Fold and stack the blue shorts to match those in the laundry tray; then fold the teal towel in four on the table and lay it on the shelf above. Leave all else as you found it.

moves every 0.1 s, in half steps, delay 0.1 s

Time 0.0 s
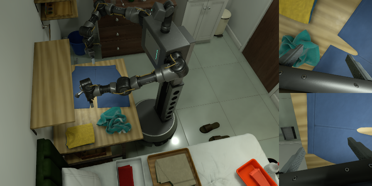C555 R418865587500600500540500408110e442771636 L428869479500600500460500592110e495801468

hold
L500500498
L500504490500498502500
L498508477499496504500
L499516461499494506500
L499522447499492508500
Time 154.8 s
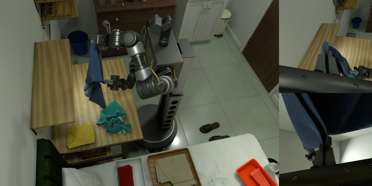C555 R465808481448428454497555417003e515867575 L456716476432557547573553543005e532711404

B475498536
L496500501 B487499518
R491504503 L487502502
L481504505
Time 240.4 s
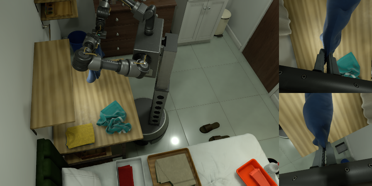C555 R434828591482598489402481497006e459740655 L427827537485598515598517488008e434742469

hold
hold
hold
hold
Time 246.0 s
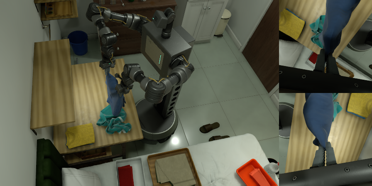C555 R463828507494598480431481431006e438740571 L494827463479598501580516558006e546742417

L502498498 B500500577
L505498497 B500500579
B500500580
B500500579
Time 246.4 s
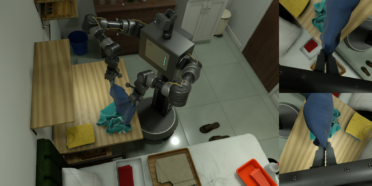C555 R477828482499598479449481416006e437740539 L517827447479598497564516575006e579742415

B500500576
B500500571
B500500563
B500500556
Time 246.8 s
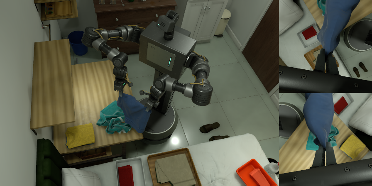C555 R492828465503598479465481408006e441740516 L539827438480598493549516586006e602742418

B500500548
R497500504 B500500539
L498500502 B500500527
B500500516
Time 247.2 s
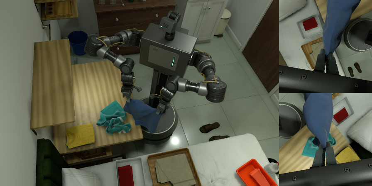C555 R504828455506598480478481404006e448740497 L555827434481598490537517592006e622742423

R495498503 L495498503 B500500507
L495498503 B501500509
B503500520
R502500498 L502500498 B505500535
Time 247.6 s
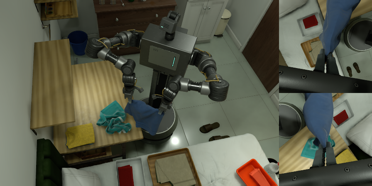C555 R507828454507598480481481404006e450740493 L557827434482598489534517593006e626742425

B507500546
L509500496 B508500557
R506498499 B509500565
B510500572
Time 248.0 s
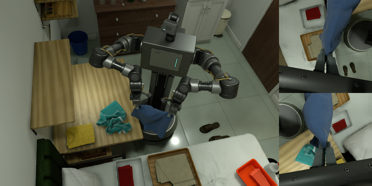C555 R524828440510598481498481402006e462740468 L578828429484598486517516597006e647742433

B511500575
B511500578
B510500578
B510500575
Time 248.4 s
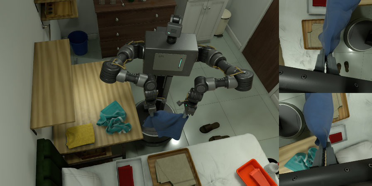C555 R546828429513598483517481403006e477740448 L600827429487598483498517599006e665742444

B510500569
R500498502 B509500561
B507500551
R496500501 B505500540
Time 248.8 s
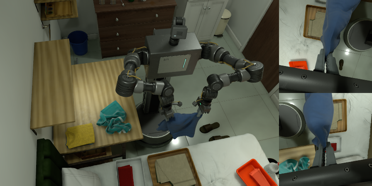C555 R570828422516598486536481408006e499740426 L623827433490598481479516596006e684742461

B504500526
R496498501 L496498501 B502500513
R494498501
hold
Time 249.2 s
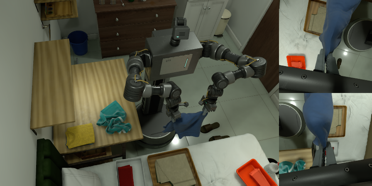C555 R579828421517598488542481411006e510740419 L631828435491598480472516595006e691742469

hold
hold
hold
hold
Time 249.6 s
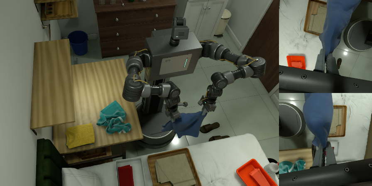C555 R578828421517598487542481411006e509740419 L630827435492598481472517595006e691742469

hold
hold
hold
hold
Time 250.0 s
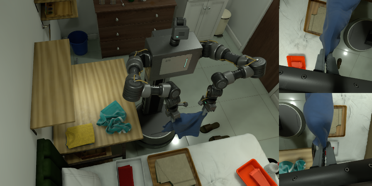C555 R578828421517598487542481411006e509740419 L630827435492598481473517595006e691742469

hold
hold
hold
hold
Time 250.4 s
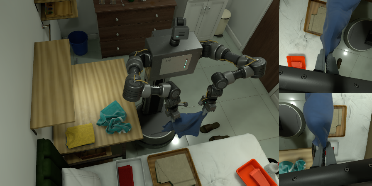C555 R578828421517598487542481411006e509740419 L630827435491598481473516595006e691742469

hold
hold
hold
hold
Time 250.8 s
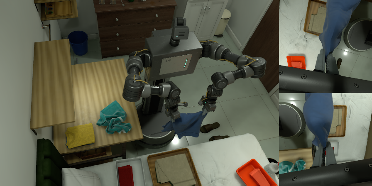C555 R578828421517598487542481411006e509740419 L630827435492598481473517595006e691742469

hold
hold
hold
hold
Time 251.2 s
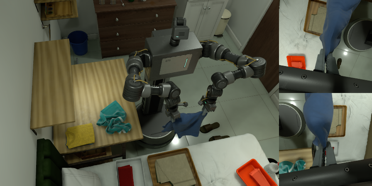C555 R578828421517598487542481411006e509740419 L630827435492598481473517595006e691742469

hold
hold
hold
hold
hold
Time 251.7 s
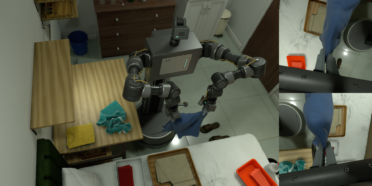C555 R578828421517598487542481411006e509740419 L630827435492598481473517595006e691742469

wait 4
R500500500 L500500500
R500506500e500508500 L500508500e500508500
R500518502e500518500 L500518502e500518500
R500530502e500530500 L500528502e500530500
R500540500e500538500 L500538500e500538500
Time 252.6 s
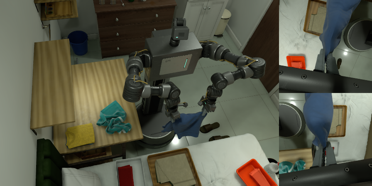C555 R578830421517598487542481411006e509744419 L630830435492598480473517595006e691746469

R500548500e500546498 L500548500e500546498
R500550500e500550498 L500552500e500550498
R500548500e500548498 L500548500e500548498
R500542500e500544500 L500542500e500544500
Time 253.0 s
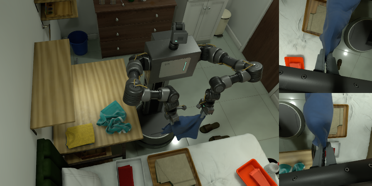C555 R578841421517598488542481411006e509754418 L630840435491598481473516595006e691756468

R500542502e500542500 L500542502e500542500
R498540502e498542502 L500540502e500540502
R500540500e498542502 L500540500e500542502
R500546500e500546500 L500546500e500548500
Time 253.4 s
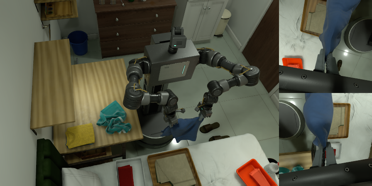C555 R578848421517598487542481411006e509760418 L630848435491598481473517595006e691762468

R500544500e500546500 L500544500e500546500
R500544500e500544500 L500542500e500544500
R500542502e500544500 L500542500e500542500
R500540502e500542500 L500542502e500542500
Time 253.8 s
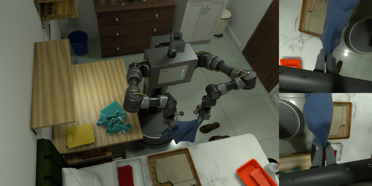C555 R578859421517598488542481411006e509772418 L630859435492598481473516595006e691774468

R500538502e498540502 L500540502e500540502
R500542500e498542502 L500542500e500542502
R500546500e498546500 L500544500e500546502
R500546500e500546500 L500544500e502546500
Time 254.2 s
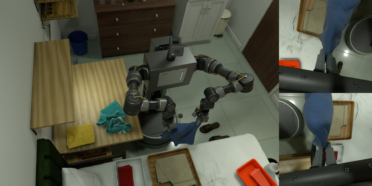C555 R578868421517598487542481411006e509781418 L630868435491598480473517595006e691783468

R500542500e500544500 L500542500e502544500
R500542502e500544500 L500542502e500544500
R500538502e498540502 L500538502e500540502
R498530502e497534504 L500530500e501534504
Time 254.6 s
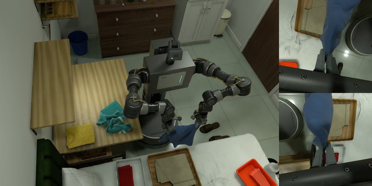C555 R578876421517598487542481411006e509788418 L630876435492598481473516595006e691790468

R498518500e497522504 L500518500e501522504
hold
hold
hold
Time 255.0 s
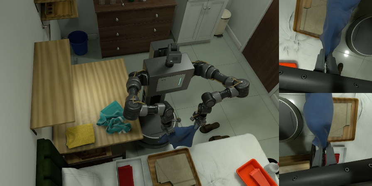C555 R577880421517598487542481411006e509793419 L630880435491598481473517595006e691795469

hold
hold
hold
hold
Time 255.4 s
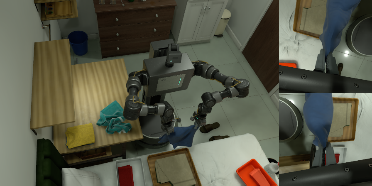C555 R578880421517598487542481411006e509793419 L630880435491598481473516595006e691795469

hold
hold
hold
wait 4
R495506485494502501500 L495508485495498495500
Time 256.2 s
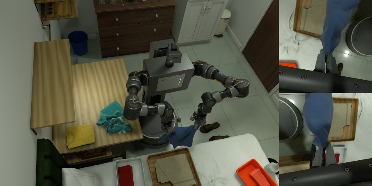C555 R578880421517598487542481411006e509793419 L630880435491598481473517595006e691795469

R488516463488504500500 L488516465491498492500
R482526442482508501500 L480526443486498487500
R479532425478510500500 L479532427481498482500
R482532418473510501500 L484534422477498480500
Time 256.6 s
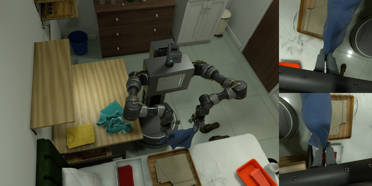C555 R575884412516596478538473411006e508796417 L627884427498596474473525593006e681797462

R489534417473510501500 L490536421477496480500
R499534418473508501500 L500536421477496482500e441524467
R509536418474506499500 L510536421476498486500e456530474
R517534420476504496500 L519534420477500490500e479534482
